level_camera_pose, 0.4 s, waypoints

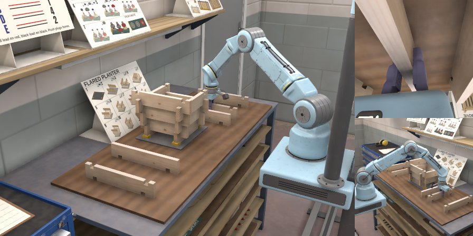R 169 748 1915, 0 100 0, -48 0 -88, 16. Base. Camera 795, 0 39 92, 100 0 0
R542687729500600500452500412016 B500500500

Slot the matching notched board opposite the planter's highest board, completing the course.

R539670725500600500452500412000
